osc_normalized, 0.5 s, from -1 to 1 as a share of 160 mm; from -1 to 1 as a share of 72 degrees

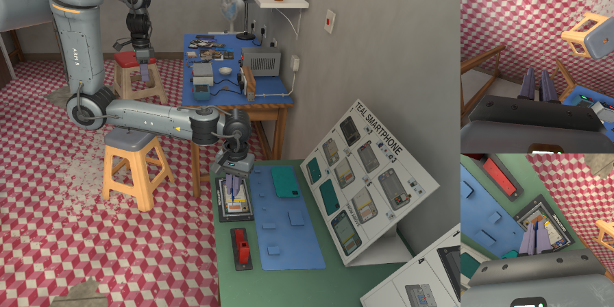R 199 -529 92, 0 0 -100, -21 98 0, 7. L 455 70 191, -1 0 -100, 62 79 -1, 15. Base. Camera -405 -906 721, 68 44 -58, 56 -83 3

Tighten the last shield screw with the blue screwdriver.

[0.133, -0.012, 0.006, -0.003, -0.004, 0.757, 1.00, 0.000, 0.000, 0.000, 0.000, 0.000, 0.000, 0.69, 0.000, 0.000, 0.000]
